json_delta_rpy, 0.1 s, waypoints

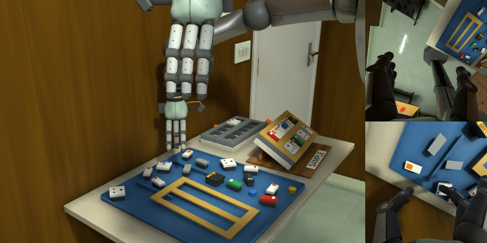R 629 -293 94, 0 0 -100, -27 96 0, 53, tips 0 -36 145, 23 102 129, 0 35 147, -23 102 129. L 419 246 456, 0 0 -100, 0 -100 0, 126, tips 0 76 145, 23 -74 147, 0 -74 147, -23 -74 147. Base. Camera 279 813 598, 27 -90 -35, -96 -28 -2

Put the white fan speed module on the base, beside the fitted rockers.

{"right": {"position": {"x": 26.9, "y": 63.7, "z": -18.9}, "rotation": {"roll": 0.7, "pitch": 0.0, "yaw": -10.0}, "grip": 0.43, "thumb": {"thumb_x": 0.0, "thumb_y": -0.6, "thumb_z": 0.2}, "index": {"index_x": 0.0, "index_y": 0.1, "index_z": -0.1}, "middle": {"middle_x": 0.0, "middle_y": 0.1, "middle_z": 0.3}, "ring": {"ring_x": 0.0, "ring_y": 0.1, "ring_z": -0.1}}, "left": {"position": {"x": 0.0, "y": 1.4, "z": -0.7}, "rotation": {"roll": -0.1, "pitch": 0.0, "yaw": 0.0}}, "base": {"forward": 0.0, "left": 0.1, "turn_left": 0.0}}
